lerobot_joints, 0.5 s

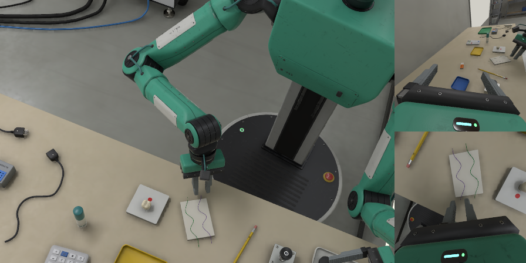R joints 38 36 -47 122 -130 96 18, 508 -127 834, 23 22 -95, 69 -73 0, 22. L joints 28 5 24 114 63 -98 119, 615 269 1017, 61 -74 -29, -79 -51 -35, 110. Torso joints 591. Camera 1053 58 2040, -49 -20 -85, -51 86 9
{"right_j1.pos": 37.5, "right_j2.pos": 35.6, "right_j3.pos": -47.3, "right_j4.pos": 121.6, "right_j5.pos": -129.9, "right_j6.pos": 95.7, "right_j7.pos": 17.7, "right_grip.pos": 20, "left_j1.pos": 27.5, "left_j2.pos": 5.4, "left_j3.pos": 23.8, "left_j4.pos": 113.6, "left_j5.pos": 63.1, "left_j6.pos": -98.0, "left_j7.pos": 119.0, "left_grip.pos": 100, "t1.pos": 590.9}

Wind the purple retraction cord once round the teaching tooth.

{"right_j1.pos": 36.3, "right_j2.pos": 35.3, "right_j3.pos": -48.4, "right_j4.pos": 119.7, "right_j5.pos": -131.8, "right_j6.pos": 93.4, "right_j7.pos": 17.1, "right_grip.pos": 20, "left_j1.pos": 27.5, "left_j2.pos": 5.4, "left_j3.pos": 23.8, "left_j4.pos": 113.6, "left_j5.pos": 63.1, "left_j6.pos": -98.0, "left_j7.pos": 119.0, "left_grip.pos": 100, "t1.pos": 591.0}
